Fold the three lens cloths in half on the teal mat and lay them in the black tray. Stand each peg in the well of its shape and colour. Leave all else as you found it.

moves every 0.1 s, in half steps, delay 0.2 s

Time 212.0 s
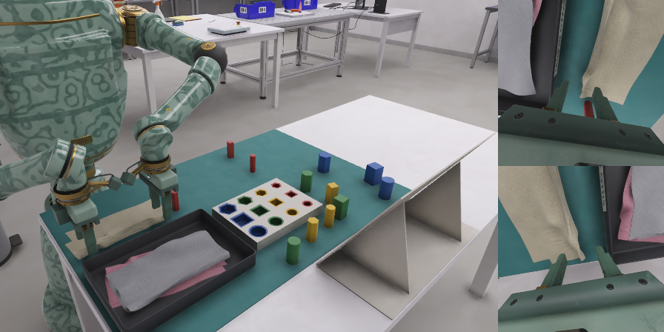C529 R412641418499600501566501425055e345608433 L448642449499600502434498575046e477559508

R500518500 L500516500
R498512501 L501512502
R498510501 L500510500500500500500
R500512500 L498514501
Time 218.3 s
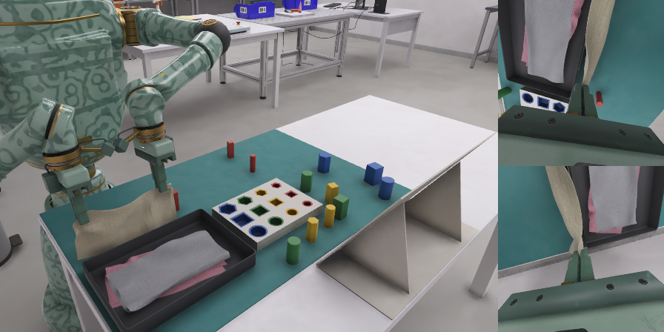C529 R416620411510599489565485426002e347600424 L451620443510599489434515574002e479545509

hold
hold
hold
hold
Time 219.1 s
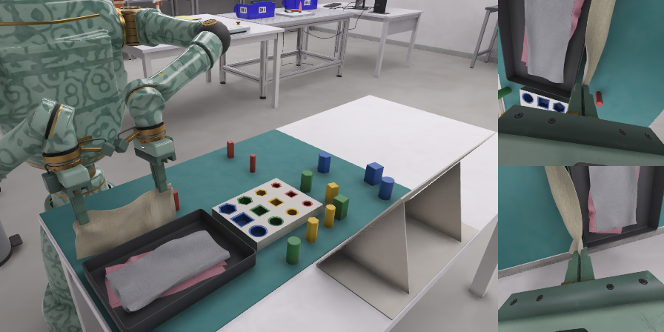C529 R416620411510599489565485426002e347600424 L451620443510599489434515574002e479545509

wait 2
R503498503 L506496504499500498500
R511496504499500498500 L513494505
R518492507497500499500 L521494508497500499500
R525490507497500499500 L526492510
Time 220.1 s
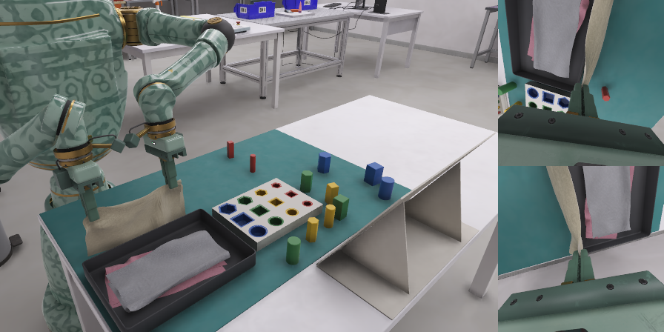C529 R422618412511599487565483426002e351599425 L458619444511598487435517574002e482544513

R525502472 L527502473497500497500
R525504472497500497500 L527502471
R525508472496500495500 L525506472497500497500
R523512472e520498515 L523512472497500497500
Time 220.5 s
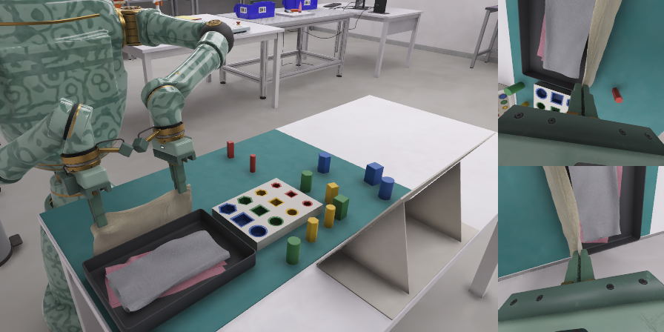C529 R427619407513598486565481426002e357598428 L464619439513598486435519573002e481545512

R523516472495500498500e519498513 L523514472496500495500
R523516472494500496500e520500515 L523516472496500495500
R522518475496500495500 L524520474497500497500
R523518477496500495500 L522518475495500498500
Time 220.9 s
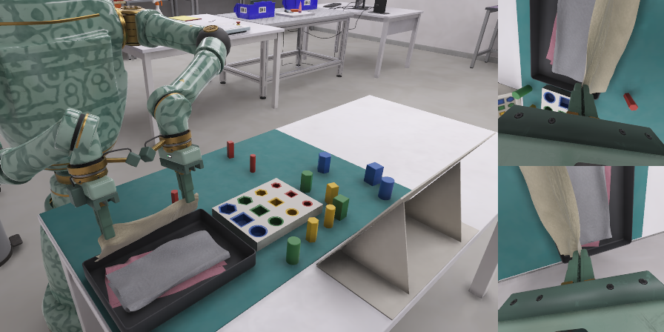C529 R433622401514598484565478427002e362598431 L469622433515598484435522573002e479548509

R522520475 L520520476
R522520475497500497500 L522520475497500497500
R520522476e528492523 L520522476
R518524477 L519524479
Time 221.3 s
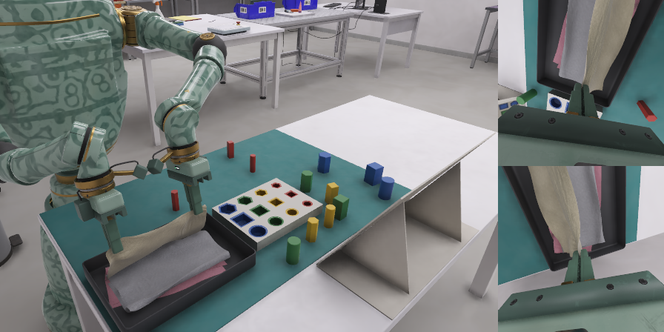C529 R438626395517597482564476427002e366597435 L474627427516597482436524573002e476553507

R519526479 L519524479
R518526477 L519524479
R519524479 L519526479
R517524479 L517526479
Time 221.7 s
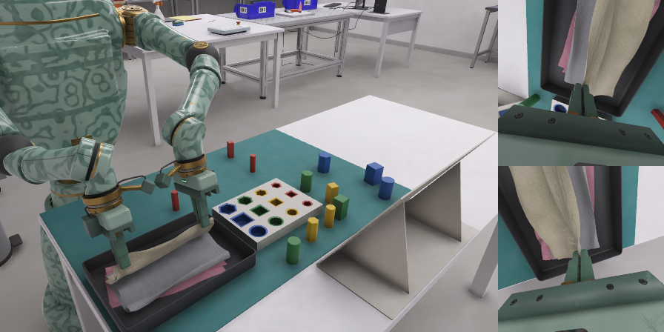C529 R442632390517597482564475428002e372595438 L479632422517597481436525573002e472557502

R517526479497500499500 L517526479497500497500
R517528479 L517526479
R516524482497502497500 L516526482
R515522485 L514522483
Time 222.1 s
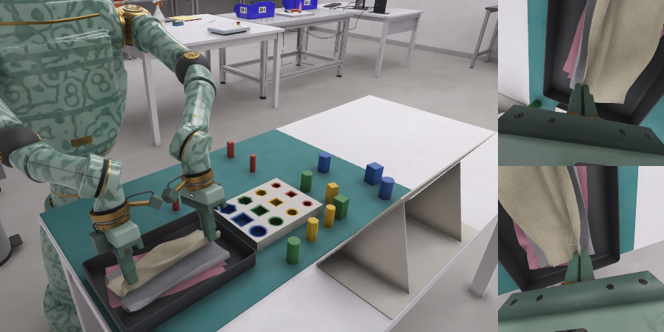C529 R446638386517597481564474428002e376590437 L483638418517597480436526572002e466562498

R510516487 L510516487498500496500
R507510490 L505510491
R503504497499500498500 L503504497
hold
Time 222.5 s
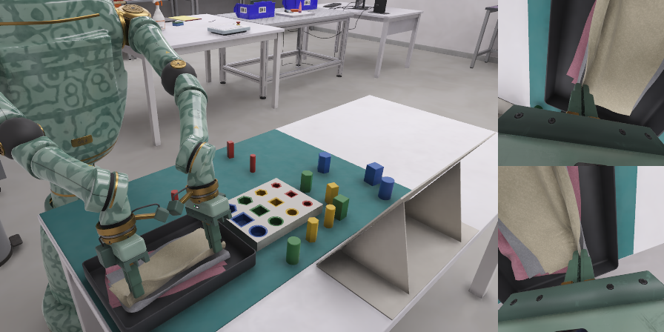C529 R449642382518596480563473428002e380584436 L485643415518596480436527572002e457567492

hold
hold
hold
hold
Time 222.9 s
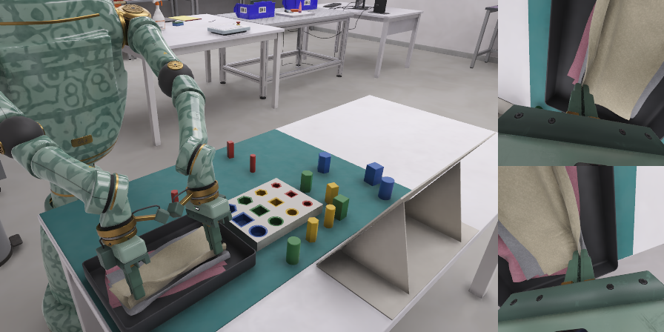C529 R449642382519596480563472428002e380583436 L486643414519596480437528572002e456567491

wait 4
R502498499497500499510 L502498499497500499510
R503498497497500497516 L503498497497500497516
R506498493494500496500 L506498493494500496500
R507498490493500494507 L507498490493500494507
R510496489492500492500 L510496489492500492500
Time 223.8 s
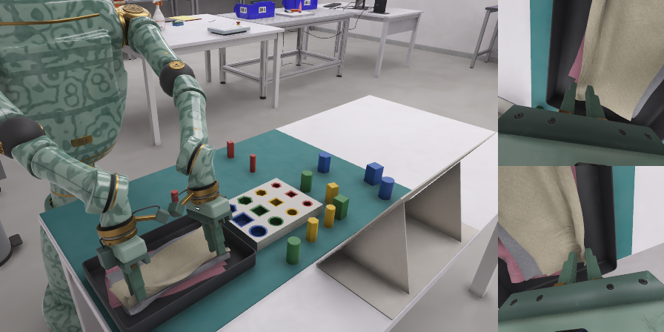C529 R450642382519596478563471428018e380583436 L486643414520596479437529572018e456567492

R512492488492500492505 L510494487490500493505
R514490487490500491500 L511490486490500493500
R513488485490500491500 L514490487492500491500
R510488487492500492500 L512488488492500492500
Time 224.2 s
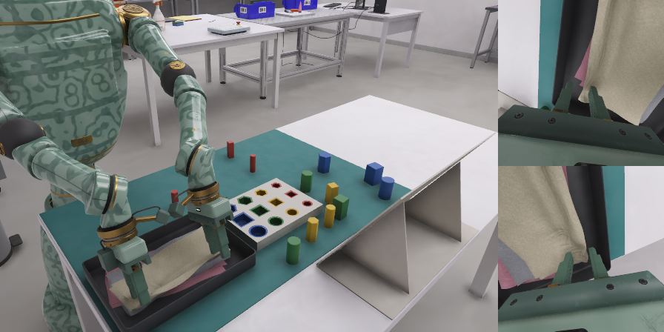C529 R452642379524593473562464430030e380584436 L488642411524593473438536570030e457567492

R510490489493500494500 L510488487493500494500
R508492492494500496500 L507490490493500494500
R505492496497500497500 L505492496
R502486499 L502488499500500500500
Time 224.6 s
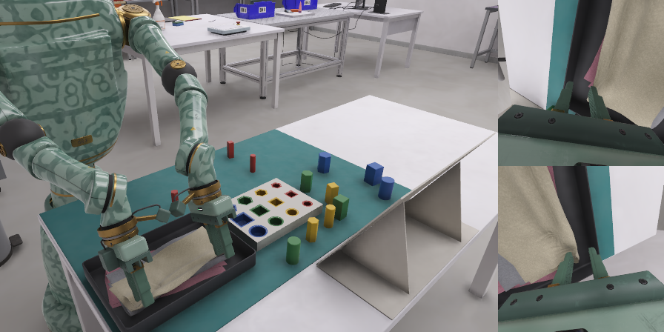C529 R454640376528590468559457432030e380584437 L491640409529590468440543568030e457567492

R498478501503500501503 L498480501503500503503
R493468505506500504500 L493466505506500504500
R491458508508500508503 L491456510508500508506
R486454517511500510500e498488486 L485454520511500510500e526464508
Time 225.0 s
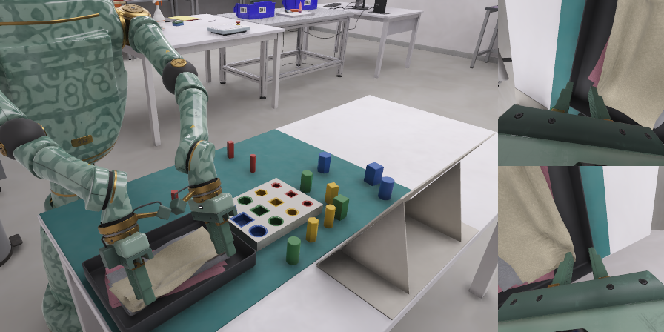C529 R455637376529590467559456432033e380584437 L491638408529590467441544568030e458566493

R478454525515500513503 L479456527515500513503e525462511
R474458526515500513500 L475460528515500513500
R478464525514500511500 L476464526514500511500
R483472521510500509500 L482472519510500509500
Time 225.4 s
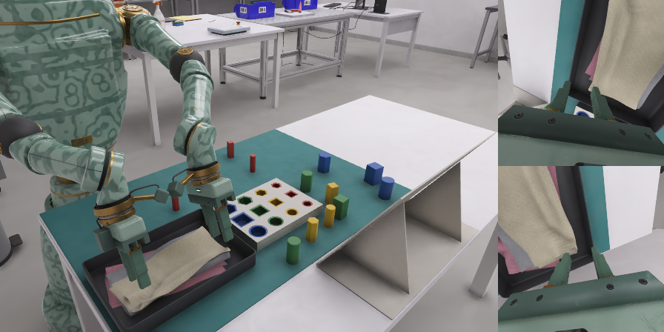C529 R452628379523594474562465429039e380583435 L488628411523594474438534570039e464559495

R488480512508500508500 L489480514507500506500
R492490506
L497496503
L498500501501500502500
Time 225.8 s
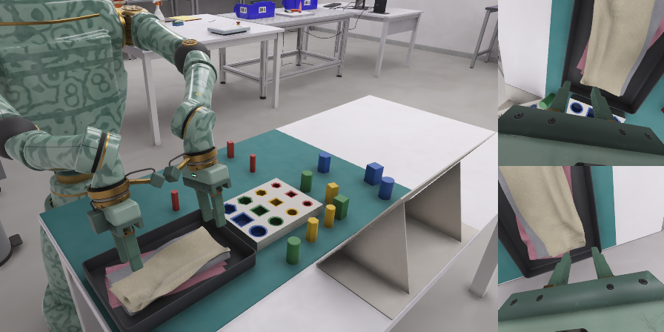C529 R448622383517597481564475427039e380581433 L485622415517597481436525572039e466555496

L498498501
hold
L499498503
R493498505 L492500512503500501500
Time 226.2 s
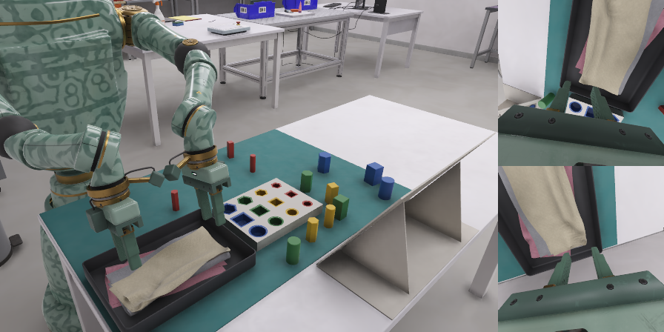C529 R448622383516597482564476427039e380581433 L485622416516597482436524573039e466555496

R485496511499500498500 L483500525503502503500
R474494516 L473498543504502505500
R468492521497500499500 L464498557506502504500
R464490522497500497500 L460498568509502505500
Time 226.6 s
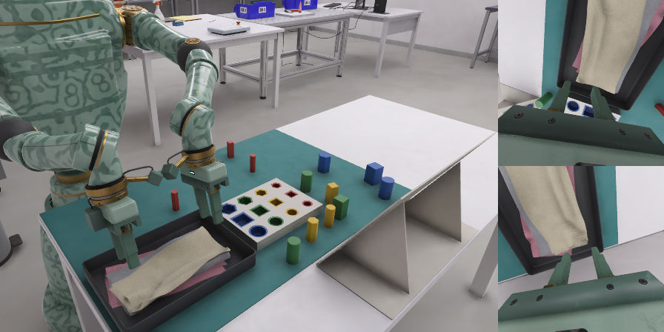C529 R447621384516597482564475427039e378584433 L483622418515597483436523573039e469554498

R461490526497500497500 L454500570508502508500e537480540
R459492527497500499500 L453500573508502509500
R459492527497500499500 L453498573510502509500
R459490527e455526491 L453498573510502509500
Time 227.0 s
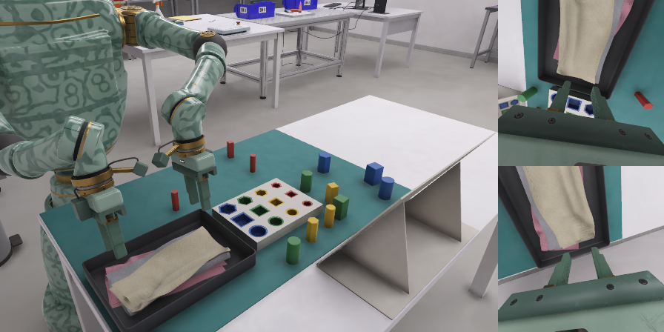C529 R439620389519596479563472428039e370593434 L475622431512598487436517575039e478551508

R457490527499500498500e453522488 L454500570510502509500
R454492529499500498500 L458504569510502507500
R450492531497500499500 L461508565510502507500
R441490535497500499500 L466514557507502506500
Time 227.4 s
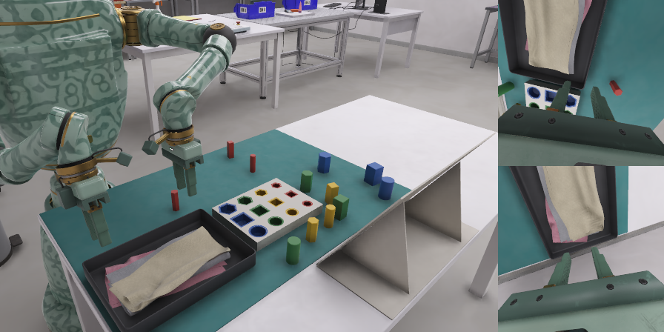C529 R431618395520595477563470428039e361600433 L465622446506600493437509577039e483548516

R436488539497500497500 L472520550507502506500
R439490540 L475524544506502504500
R445492535500500500500e442504477 L477524538506504504500
R460494524e458498479 L484522529
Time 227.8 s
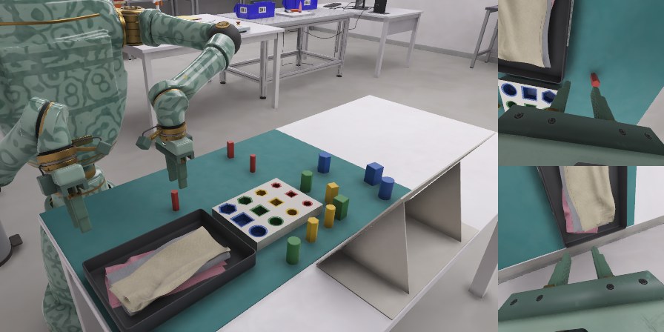C529 R419616402522594475562466429039e349605431 L458625458502600498438503578039e486548522

R476494515e474496485 L490518517
R490496507e490496491 L492510508
R496498502500500500500e496498495
hold
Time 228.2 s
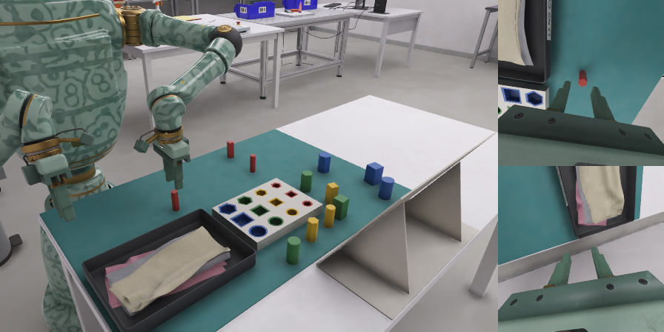C529 R410614408523594474562466430039e339606428 L454630464500600500439500579039e487551524

hold
L500506500500498500500
L498516501500496500500
L496526500500494500500
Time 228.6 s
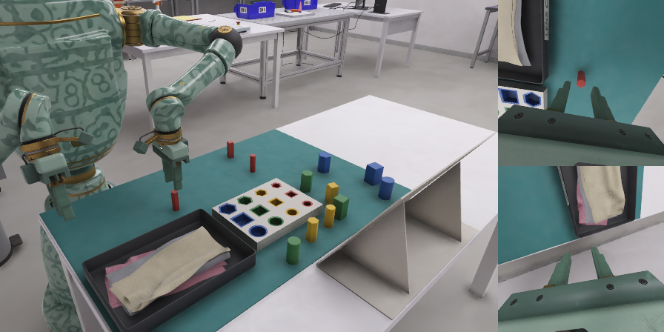C529 R410614408523594474562466429039e339605427 L454630465500600500439500579039e487551524

L497532499
L498534501500496500500
L500532500
L498526501
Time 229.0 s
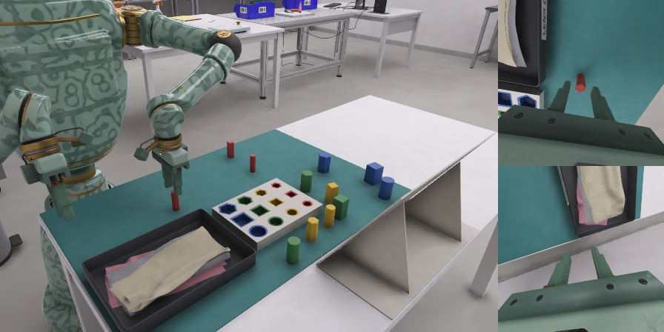C529 R410614408523594474562466429039e339605427 L453636464500600501437500577039e486554523

L501516502
L499508503
hold
hold
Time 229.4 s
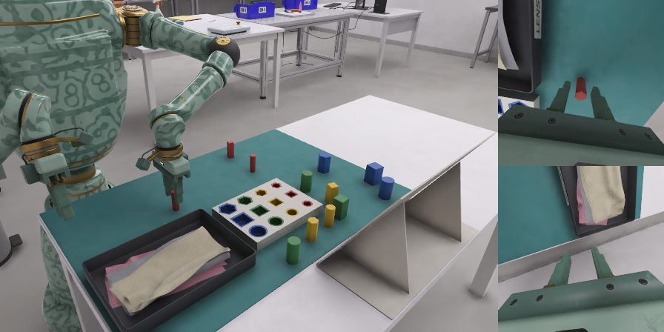C529 R410614408523594474562466429039e339605427 L453641465500600501436499576039e485558522

L500498500498500501461
hold
hold
hold
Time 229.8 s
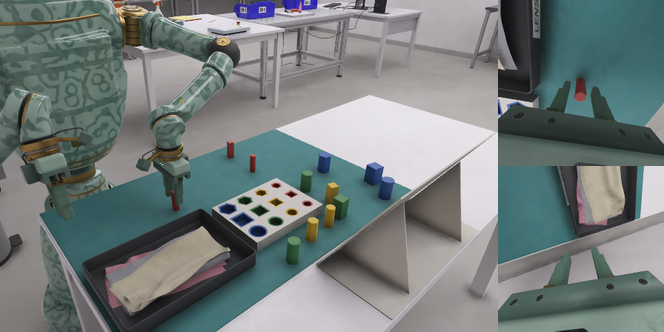C529 R410614408523594474562466429039e339605427 L453642465500600500436500576035e485558523

hold
hold
L500484500
L505468502
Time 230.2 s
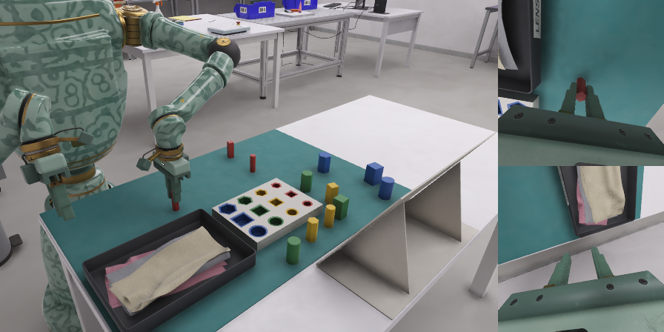C529 R410614408523594474562466429039e339605427 L453642465500600500436500576017e485558523

L520454506
L539448514
L560458517
L575474522
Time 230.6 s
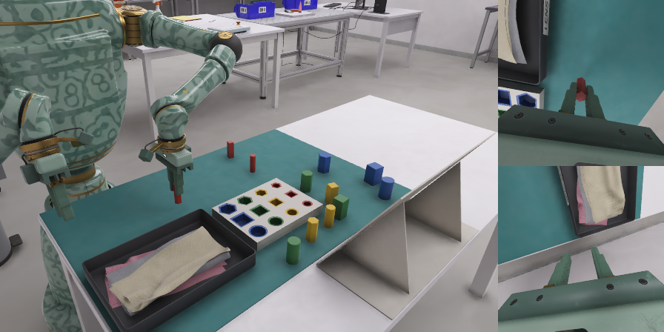C529 R410614408523594474562466429039e339605427 L456634465500600500436500576017e487555525

L586488526
L588494527
L588498527
L587498525
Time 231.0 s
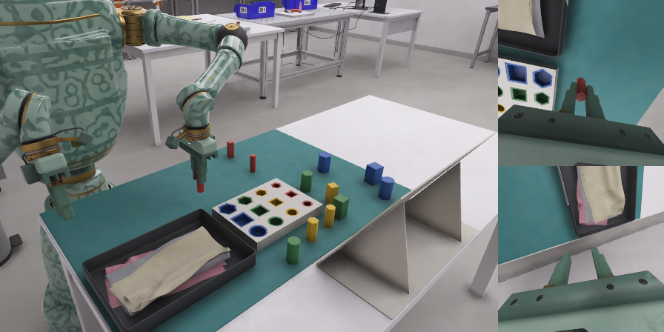C529 R410614408523594474562466429039e339605427 L473630470499600500436500577017e490551535

L588498527
L588498527
L588498527499498498500
L588496527e503496516
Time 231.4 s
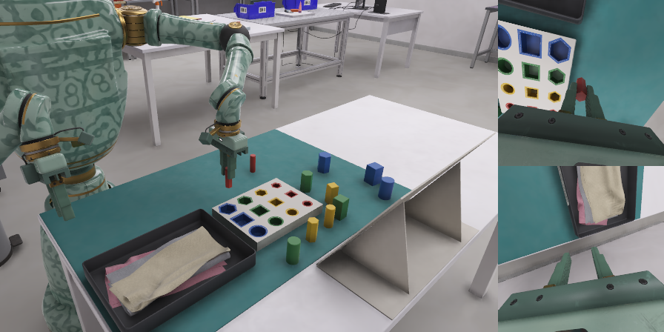C529 R410614408523594474562466429039e339605427 L491629476499600500436500577017e492551544

L588496527
L587498525
L578504525
L568508520
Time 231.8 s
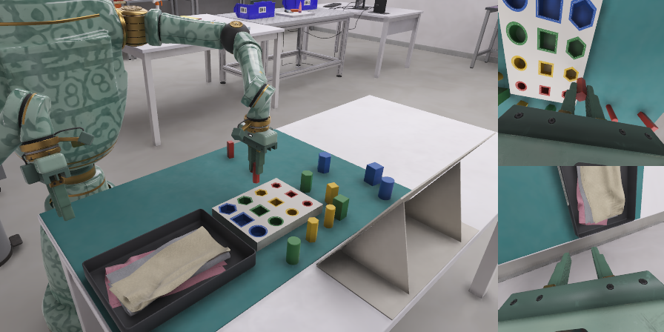C529 R410614408523594474562466429039e339605427 L510629482499600500435500576017e492551548

L548512514
L525512507
L510508502
hold
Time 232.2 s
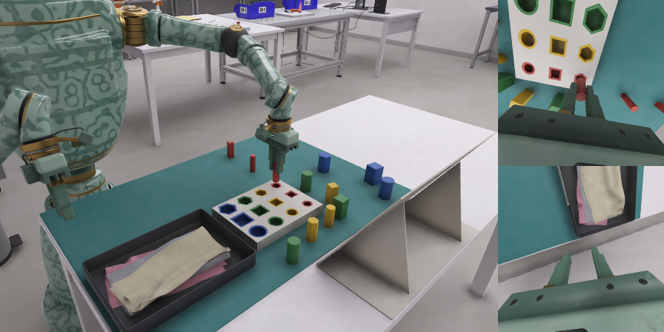C529 R410614408523594474562466430039e339605427 L523631486499600500435500576017e492554547

hold
L498498501
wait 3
L497498499
hold
hold
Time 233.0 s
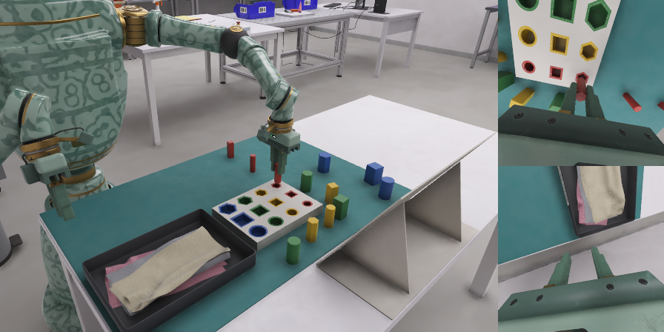C529 R410614408523594474562466429039e339605427 L524632486500600500435500576017e492554547

hold
L498502501
L495506502
L495508502
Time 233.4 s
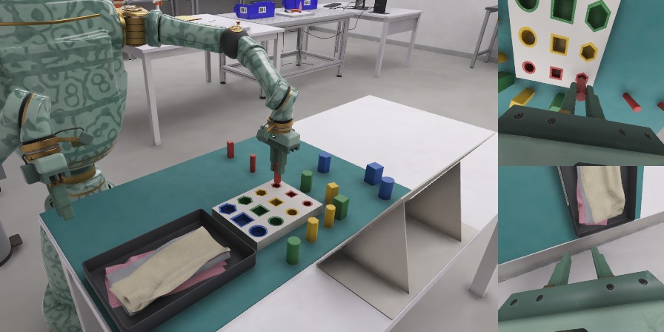C529 R410614408523594474562466429039e339605427 L524632486500600500435500576017e492554547

L498508501500498500500
L500508500
L500508500
L498508501
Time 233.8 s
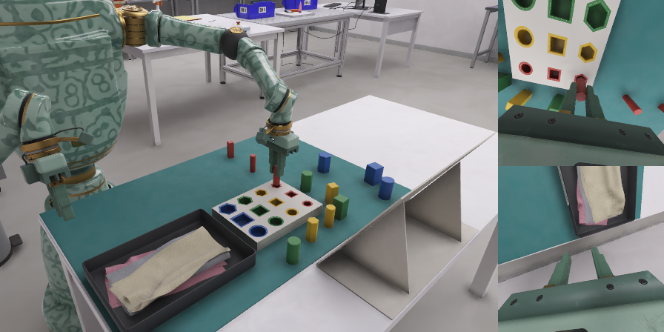C529 R410614408523594474562466429039e339605427 L523634486500600500434500576017e492555547

L498506501
hold
hold
hold
